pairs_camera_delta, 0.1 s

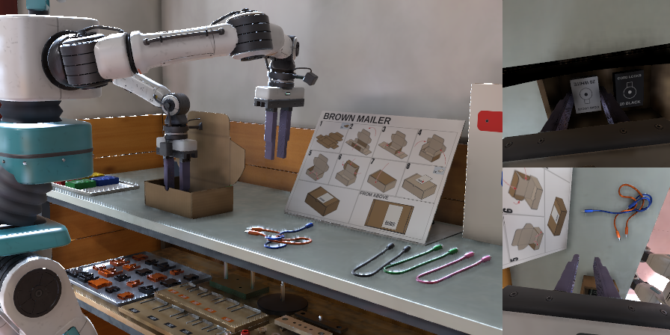R 61 -34 1588, -7 97 21, -72 10 -69, 32. L -205 85 1773, 0 99 16, 68 12 -73, 55. Base. Camera 393, 0 -99 -16

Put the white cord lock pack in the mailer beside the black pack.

R: position x=+0 y=+0 z=+0 | L: position x=+0 y=+1 z=+0 rotation rx=+0.0 ry=+0.5 rz=+0.1 grip=+15
